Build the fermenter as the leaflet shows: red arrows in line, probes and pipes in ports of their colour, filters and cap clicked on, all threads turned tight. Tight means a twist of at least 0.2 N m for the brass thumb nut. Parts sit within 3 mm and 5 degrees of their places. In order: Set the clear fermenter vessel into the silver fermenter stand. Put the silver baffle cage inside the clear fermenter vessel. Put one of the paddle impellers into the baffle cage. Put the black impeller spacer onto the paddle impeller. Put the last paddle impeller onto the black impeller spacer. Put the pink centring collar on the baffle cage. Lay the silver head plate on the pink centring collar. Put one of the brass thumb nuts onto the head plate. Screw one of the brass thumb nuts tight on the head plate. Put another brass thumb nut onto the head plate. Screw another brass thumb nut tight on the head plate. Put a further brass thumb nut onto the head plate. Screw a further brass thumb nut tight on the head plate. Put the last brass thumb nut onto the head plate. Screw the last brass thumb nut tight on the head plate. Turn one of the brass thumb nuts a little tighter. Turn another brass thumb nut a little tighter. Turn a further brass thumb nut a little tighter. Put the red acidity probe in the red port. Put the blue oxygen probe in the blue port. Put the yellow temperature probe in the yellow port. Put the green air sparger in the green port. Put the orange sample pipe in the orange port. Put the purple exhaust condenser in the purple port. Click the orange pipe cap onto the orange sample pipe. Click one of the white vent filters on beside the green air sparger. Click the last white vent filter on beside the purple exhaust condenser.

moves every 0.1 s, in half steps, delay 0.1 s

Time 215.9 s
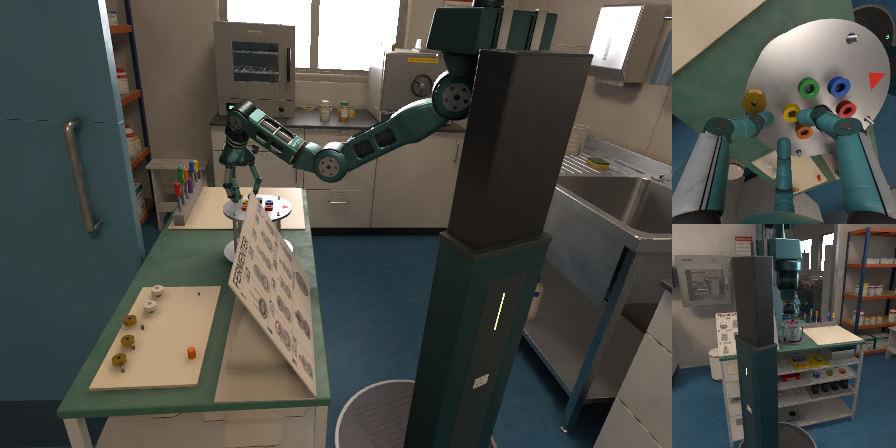C525 R436615541508599490558488419034t500477652i523513653m478513652e503580520

R483498517
R485500521t500496501
R490502523t500495501
R498502528t500494501
R508502529t500494501
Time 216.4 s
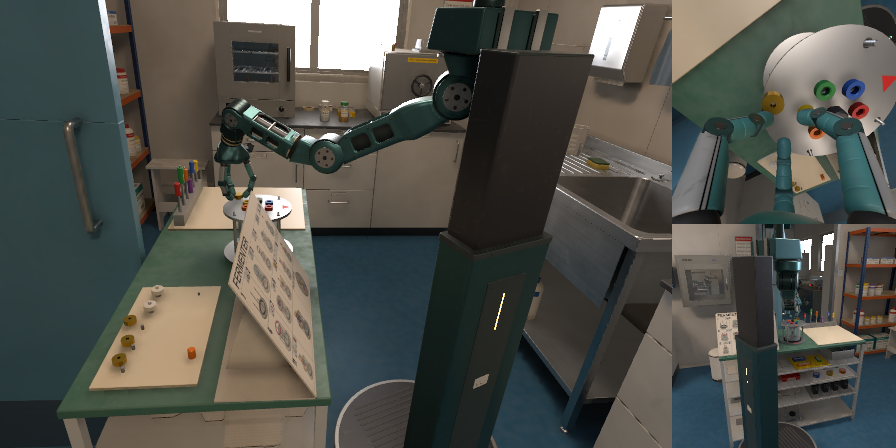C525 R432615545507599490558488420034t500477651i523513653m478513652e500575522

R518502529t500494502
R525502520
R527504512
R526504502
R524504494t500501500
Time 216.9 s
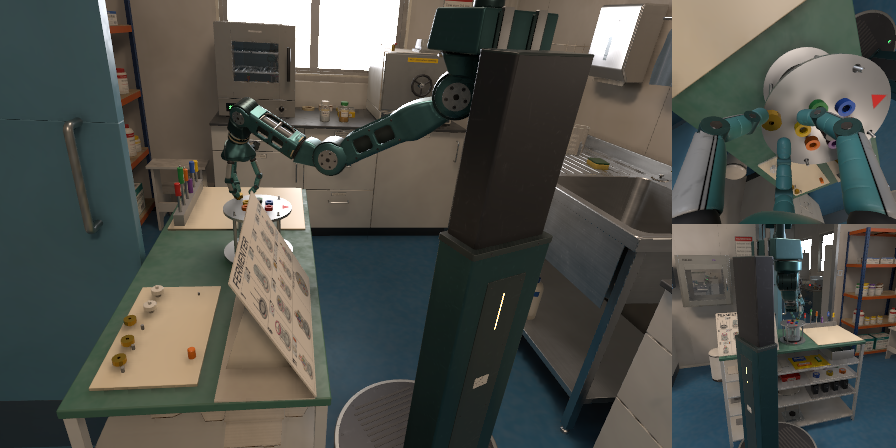C525 R437615550507599490558488419039t500469654i523513653m478513652e503579524

R521504485t500503499
R517502481t500504499
R509500485t500506499
Rt500507498
Rt500507498
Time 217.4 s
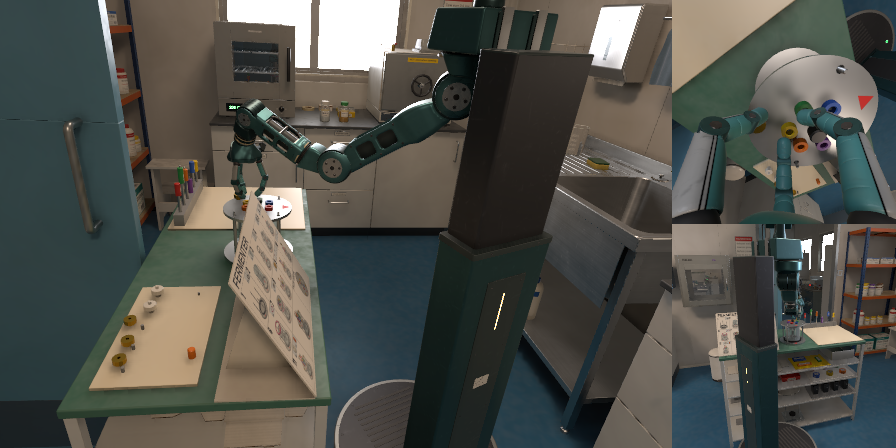C525 R441615548507599490557488419038t500470653i523513653m478513652e505582523

hold
hold
hold
R498478496
R498454496
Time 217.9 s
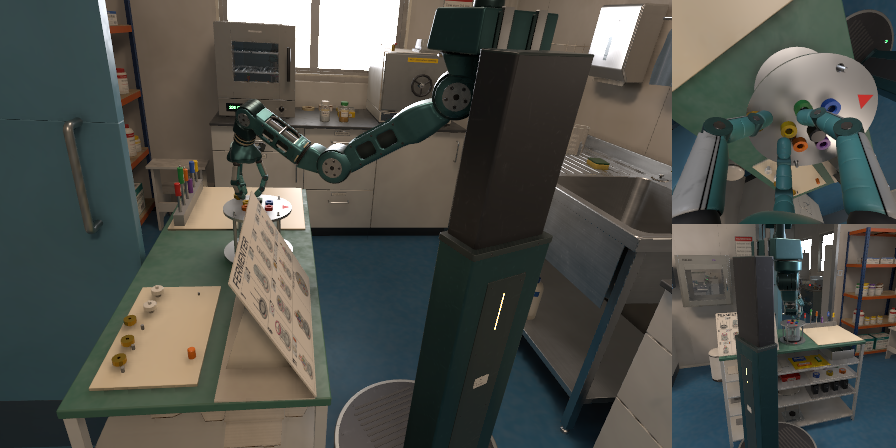C525 R441615547507599490557488419034t500476652i523513653m478513652e505582523

R501424488504498504500t500499501
R503408478508496507500t500498501
R506396470510494507500
R506400470510494507500
R504420474510496507500t500499500
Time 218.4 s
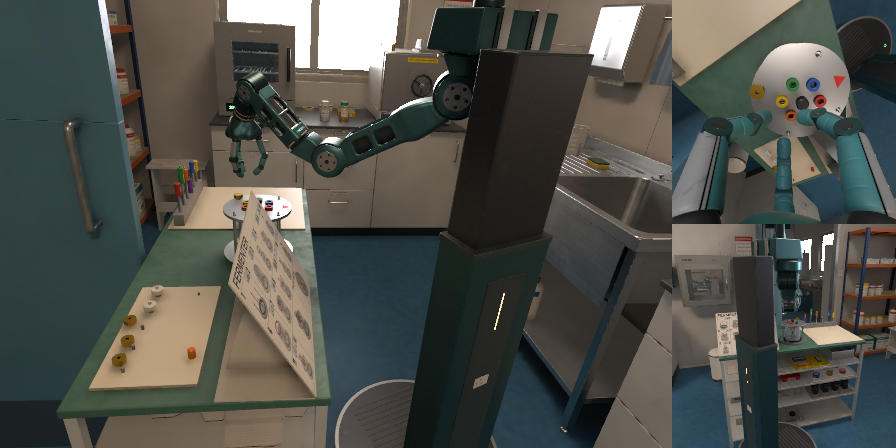C525 R441591542502600496561496421035t500475653i523513653m478513652e500576520

R503444480508498505500
R503470490
hold
hold
hold
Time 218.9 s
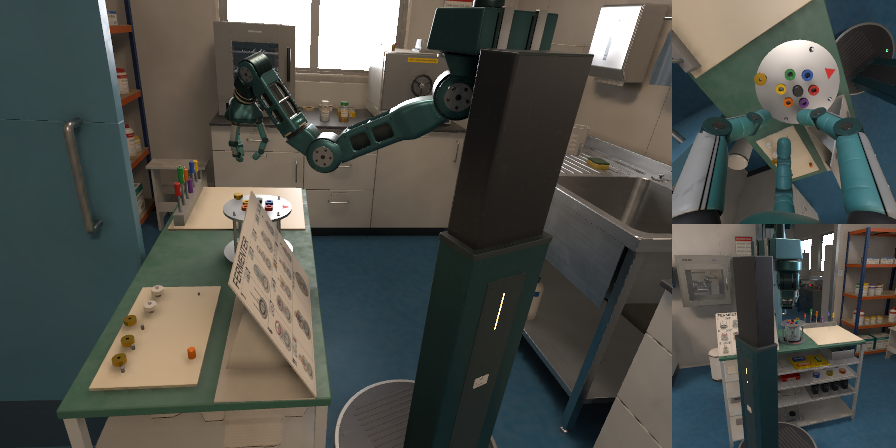C525 R442584540500600500561500421036t500474653i523513653m478513652e498573518

hold
B498500497
B493500493
B488500486
R502498496 B483500480
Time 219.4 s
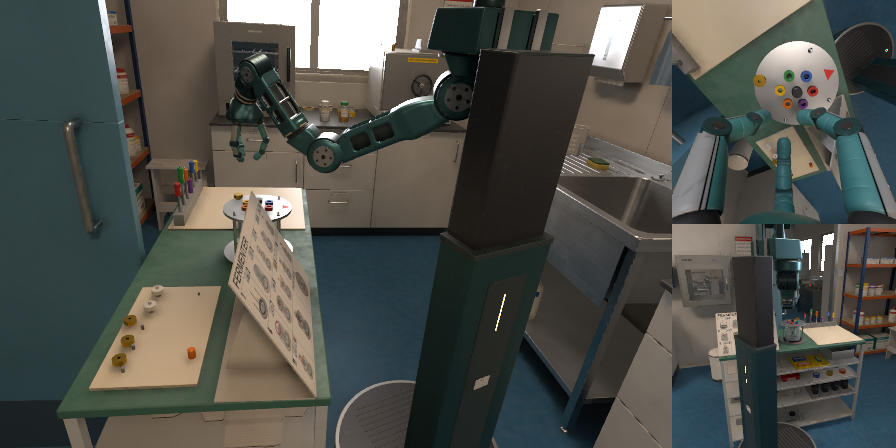C525 R443584540500600500561500420036t500474653i523513653m478513652e499573517

B478501474
R502498498 B472501469
B467501464
R502500500 B463501460
B459502454
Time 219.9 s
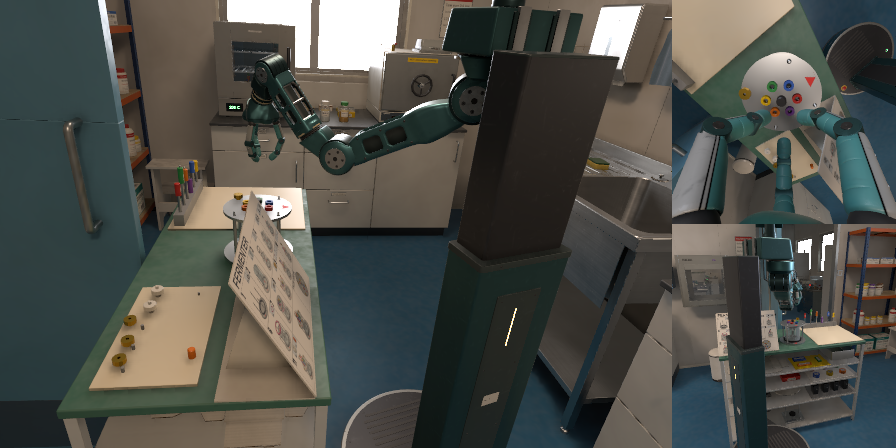C525 R454584542500600500552500415036t500474653i523513653m478513652e507573514

B454502449
B450503445
B446503441
R502498498 B442503437
B439504434
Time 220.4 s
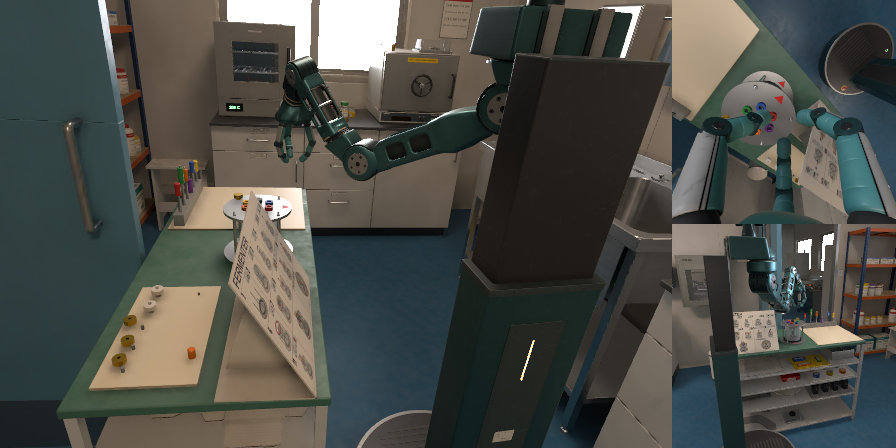C525 R477584542500600500535500406036t500474653i523513653m478513652e522573505

B436504429
R500500500 B433505426
B429505424
B427506420
B426506419
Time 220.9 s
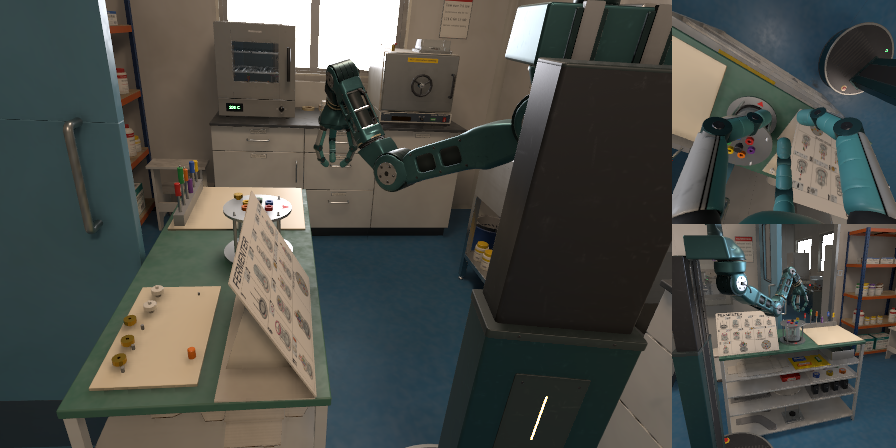C525 R506584535500600500509500400036t500474653i523513653m478513652e540573488

B424506418
B422506417
B421506415
B421507413
B421507413
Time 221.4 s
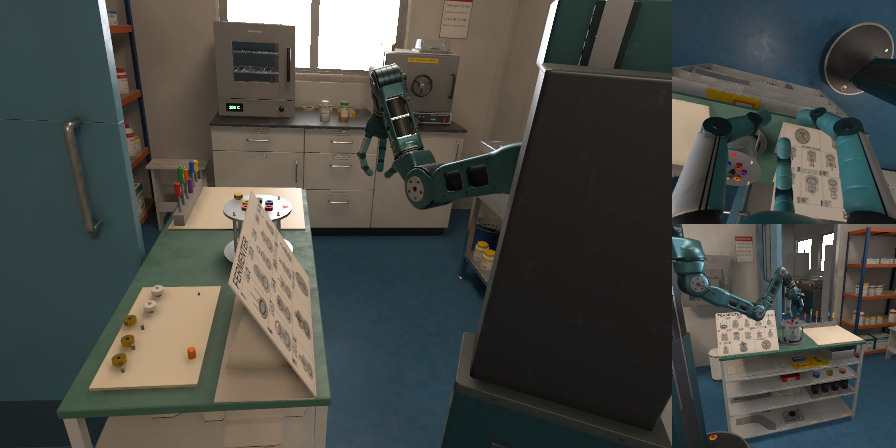C525 R539584515500600500476500403036t500474653i523513653m478513652e556573457

B420507413
B420507414
B421507415
B422507416
B424507418
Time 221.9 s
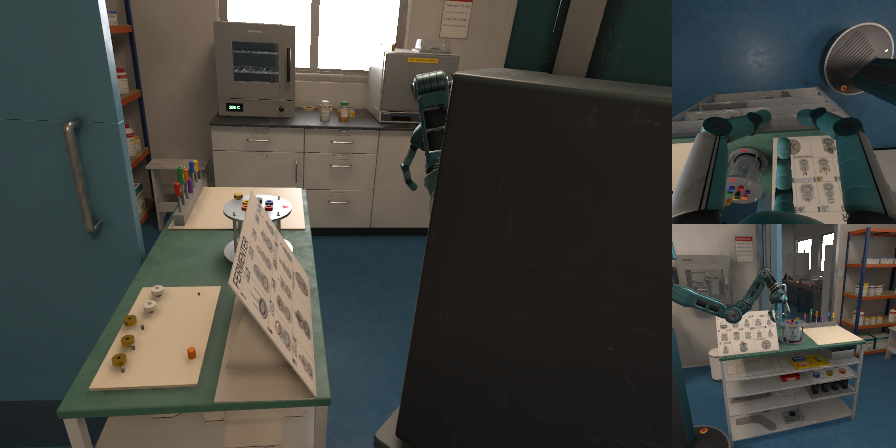C525 R561584491500600500450500413036t500474653i523513653m478513652e561573434

B425506419
B427506422
B429506424
B432506426
B435505431
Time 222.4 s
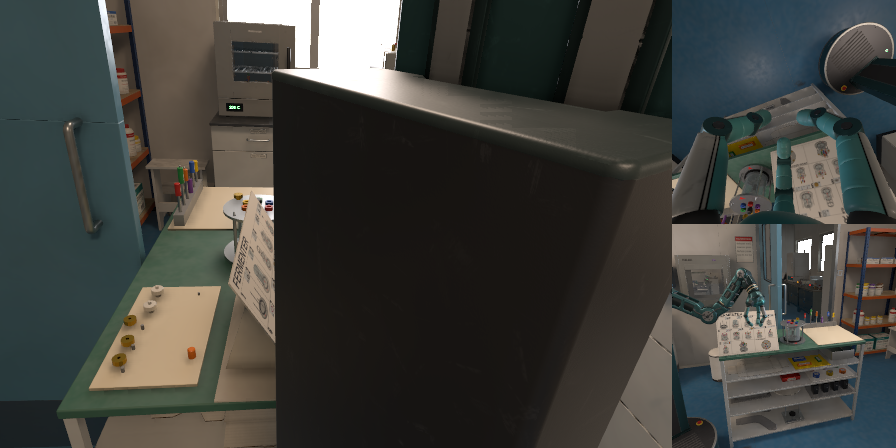C525 R576584458500600500425500434036t500474653i523513653m478513652e557573400

B438505435
B441504438
B445504443
B449503448
R500500502 B453503452
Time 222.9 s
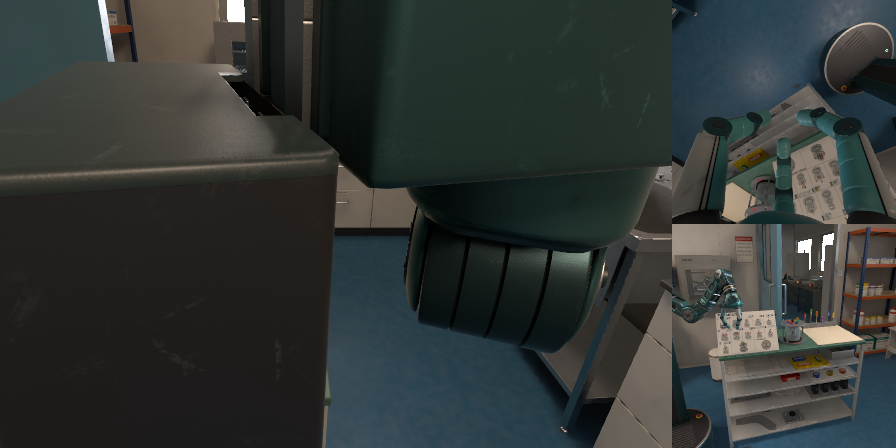C525 R580584431500600500412500453036t500474653i523513653m478513652e549573380

B457502458
B461502462
R500502502 B466501468
B471501473
B476501479
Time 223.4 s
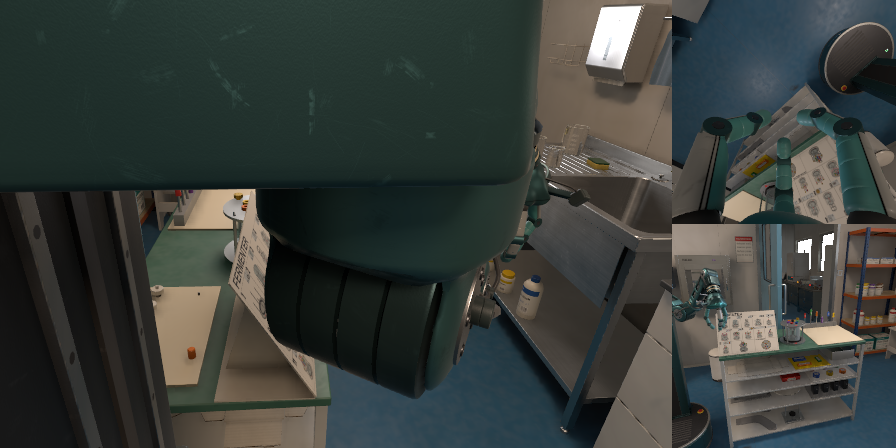C525 R579584416500600500406500465036t500474653i523513653m478513652e542573370

B481501483
R501500502 B486500488
B491500493
B496500496
hold
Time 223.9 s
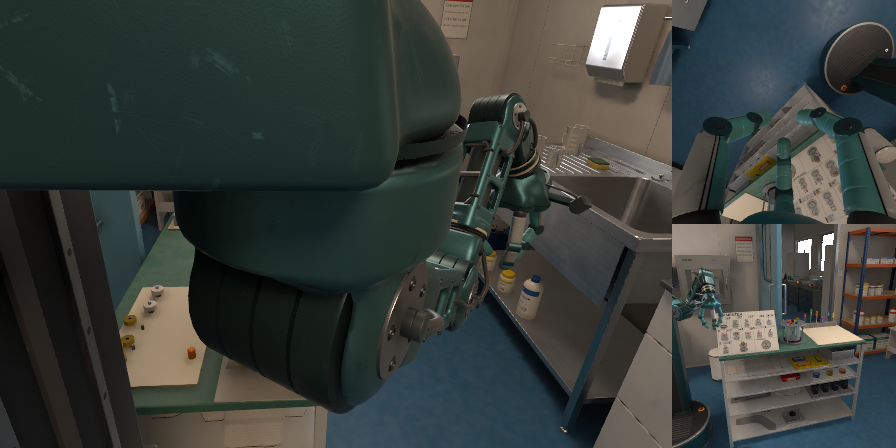C525 R576584411500600500405500470036t500474653i523513653m478513652e536573365

hold
hold
hold
hold
hold
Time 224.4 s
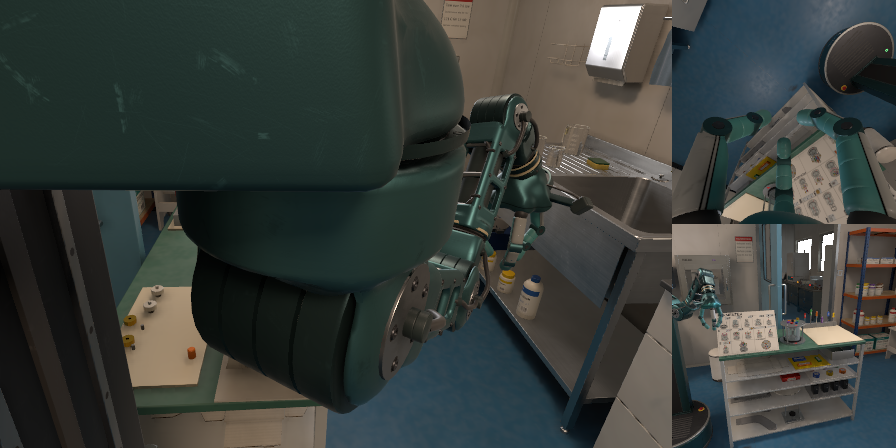C525 R577584410500600500405500470036t500474653i523513653m478513652e537573365

hold
B500500500
B495500505
B486500513
B473499525
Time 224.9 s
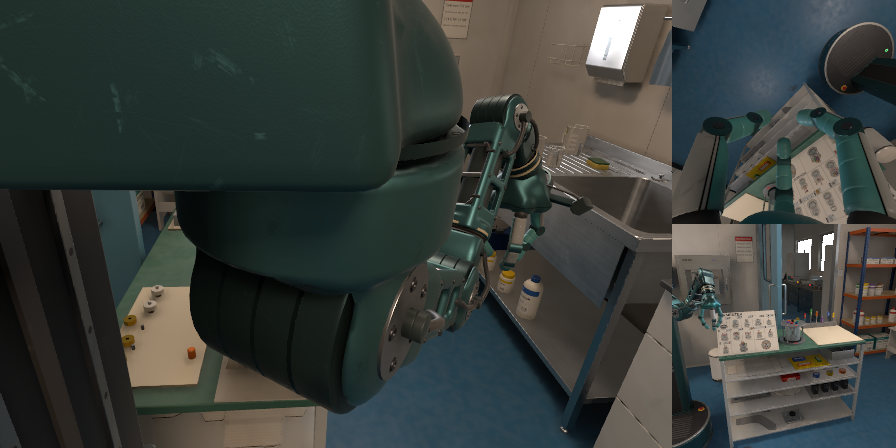C525 R575584411499600500405499469036t500474653i523513653m478513652e534573365

R490496501 B462499537
B452498547
R490496500 B444497554
B437496560
R498498498 B432495563
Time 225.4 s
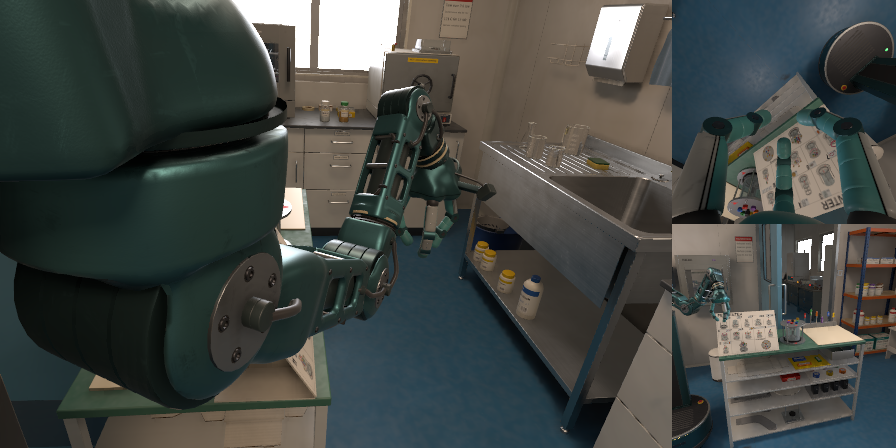C525 R532584420500600500411500455036t500474653i523513653m478513652e499573369

B430495564
B429495564
B430495561
B434495558
B440496551
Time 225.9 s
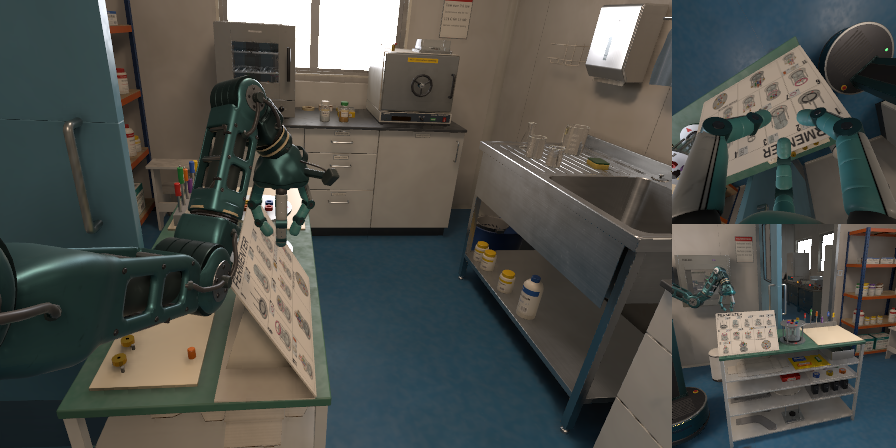C525 R474584422500600500421500438036t500474653i523513653m478513652e458573366

B447497543
B456497535
R506502501 B466498528
R506502501 B478498517
R510502502
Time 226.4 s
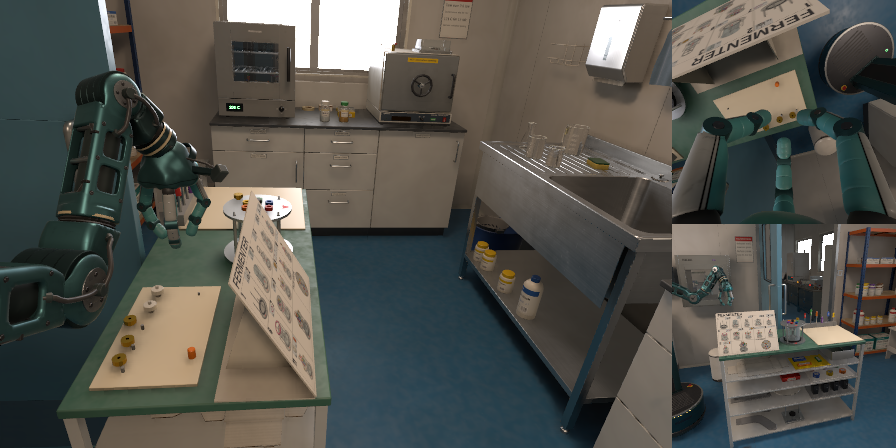C525 R432583415500600500431500428036t500474653i523513653m478513652e420573356

hold
hold
hold
hold
hold
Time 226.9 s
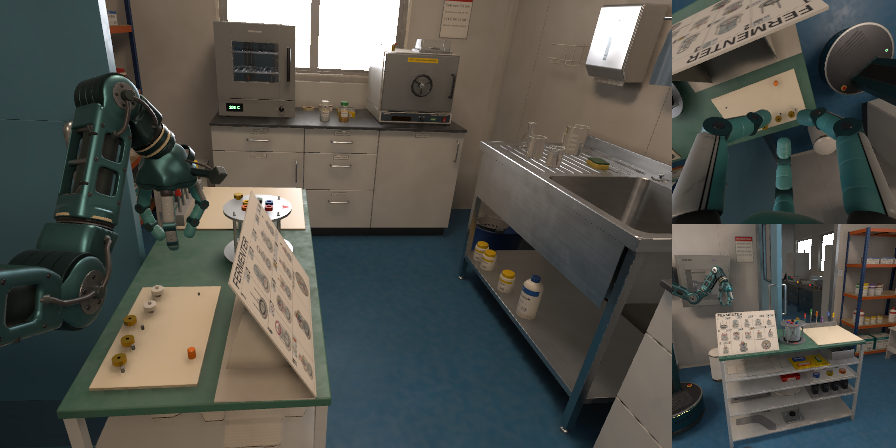C525 R434584415500600500431500428036t500474653i523513653m478513652e420573356

hold
hold
R504502501
hold
hold
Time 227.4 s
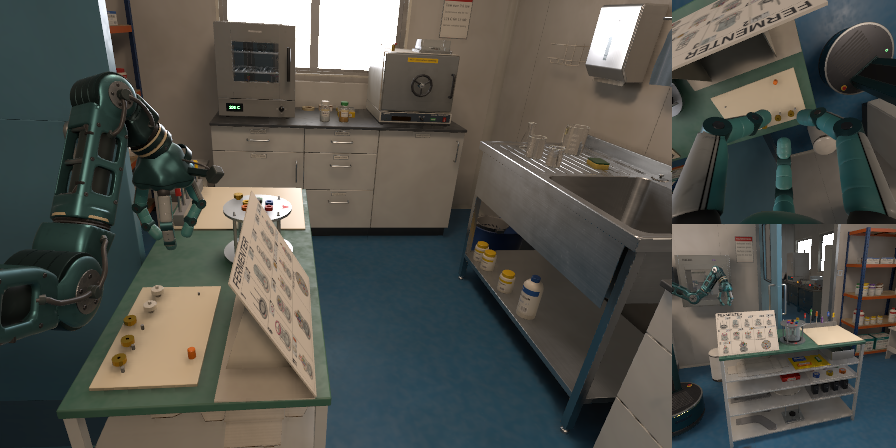C525 R434584415500600500431500428036t500474653i523513653m478513652e420573356

R485506501500504500500t500498500i502501500m498501500 B500500500
R473518502500510500500
R463546502500514500500
R456572503500518500500
R450588504500520500500
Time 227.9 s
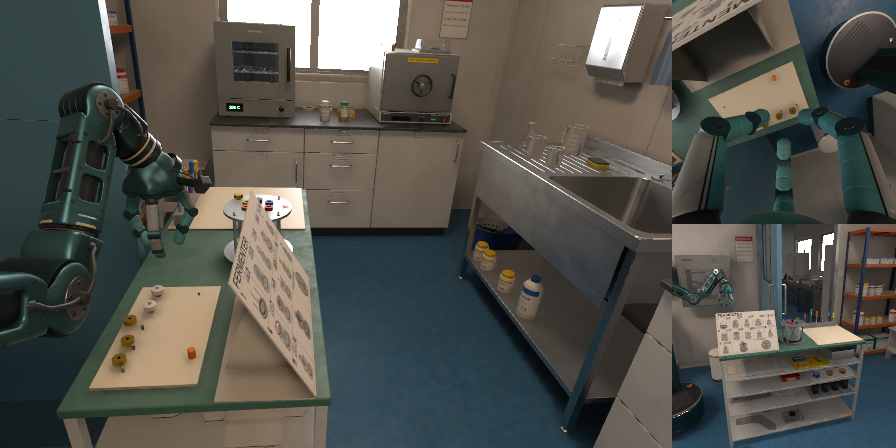C525 R427592415500600500425500434040t500472653i525514653m476514652e415577353

R446590503500520500500
R446590503500520500500
R447590501500520500500
R447590501500520498500
R447590501500520498500
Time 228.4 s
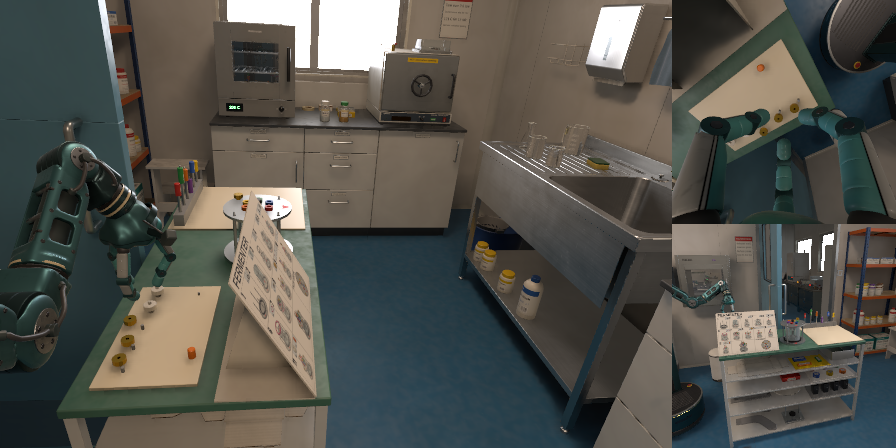C525 R413615416500600500414500449040t500472653i525514653m476514652e407585347

R447590501500520500500
R447590499500520500500
R451588498502518500500
R459584499502514500500
R474568498500510500500
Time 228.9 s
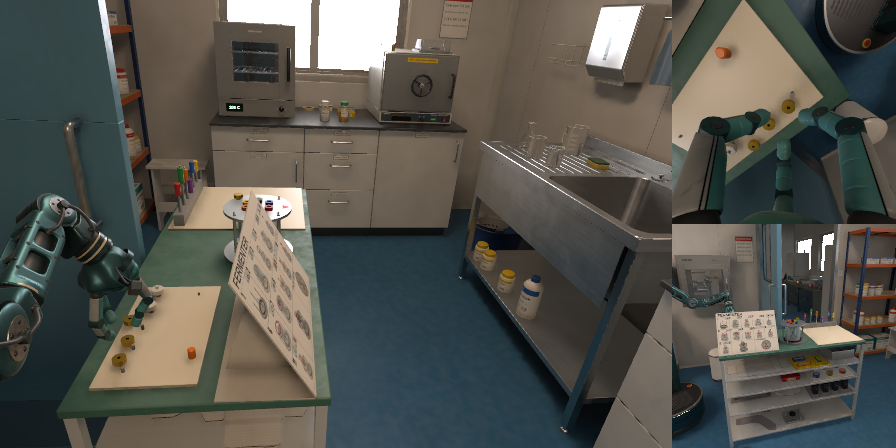C525 R401636416500600500407500462040t500472653i525514653m476514652e402585346

R486550499500506500500
R494526501
hold
hold
hold
R500516498
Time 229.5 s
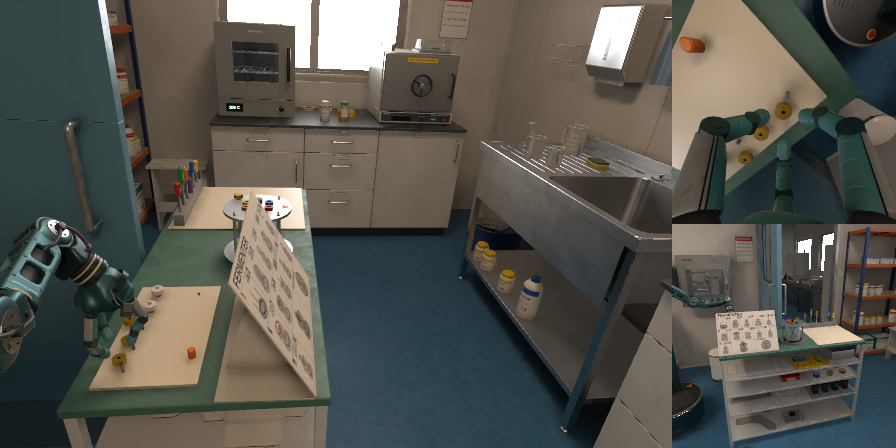C525 R398645416500600500406500466040t500472653i525514653m476514652e400584346

R500532500
R500538500
R500532502
R500530500
R500528500
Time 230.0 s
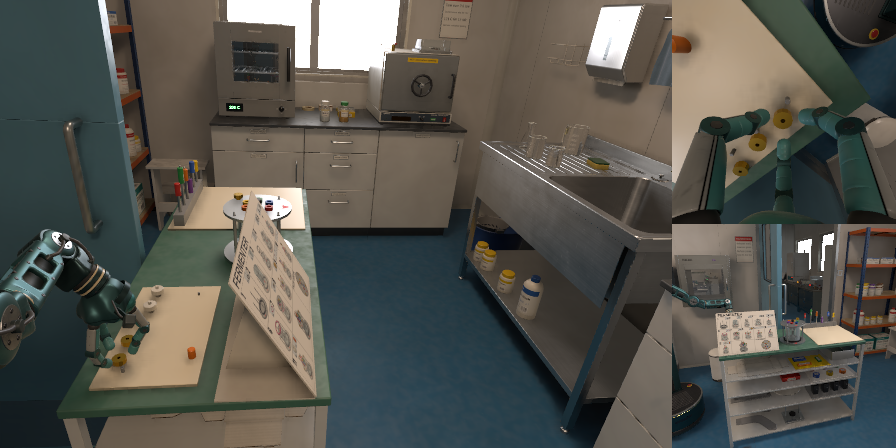C525 R398652416500600500406500465040t500472653i525514653m476514652e399583347

R500518500
hold
hold
hold
Rt500503500i497498500m502499500
Rt500505500i495497500m504498500
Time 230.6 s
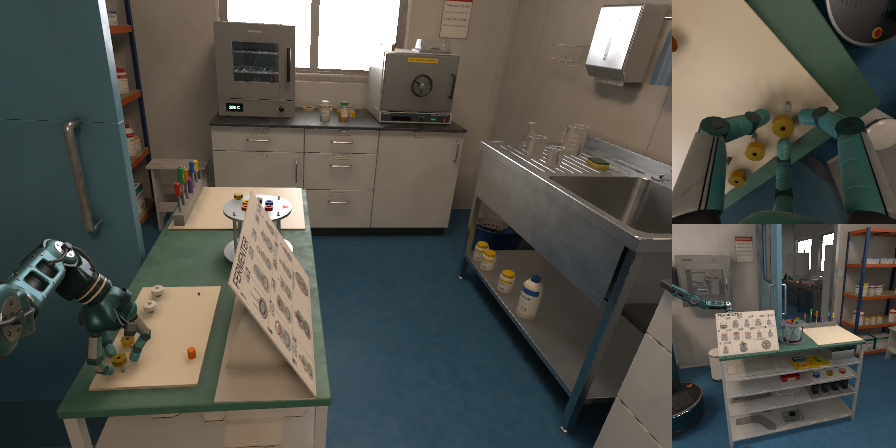C525 R398656416500600500406500465040t500472653i525514653m476514652e399581348

Rt500505500
Rt500505500i495497500m504498500
Rt500505500i495497500m504498500
Rt500505500i495497500m504498500
Rt500503500i495497500m504498500
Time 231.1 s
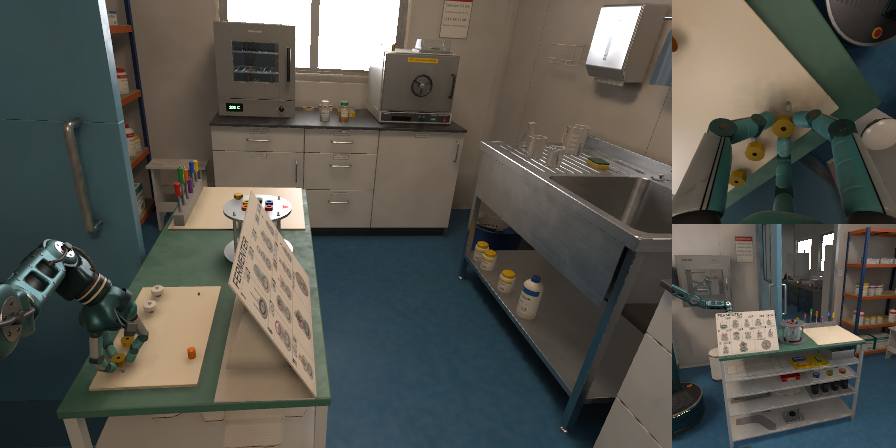C525 R398656416500600500406500465026t500479653i518510653m481511652e399581348

Rt500500499i499500499m504498500
Rm504497500
Rt500505498i494496497m503498498
Rt500510497i488493495m507496496
Rt500511497i487492495m508495495
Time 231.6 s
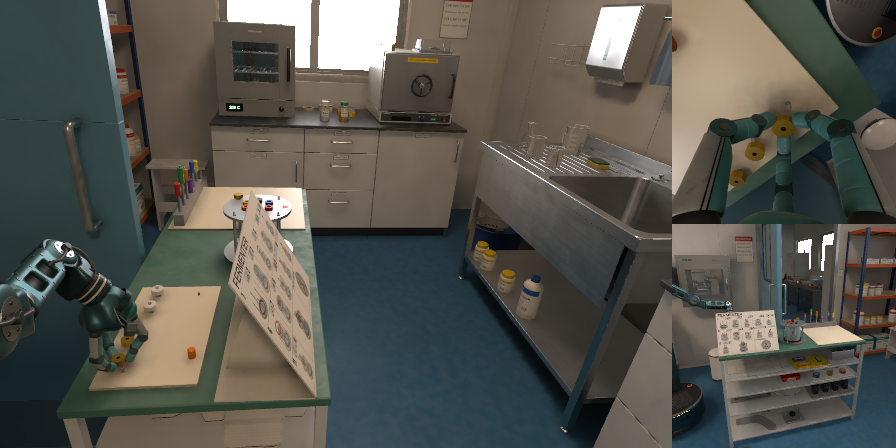C525 R398656416500600500406500465022t500480652i517510653m484509653e399581348

R500496500i488493495
R500480500t500509496
R500460500
R503436503
R507420506
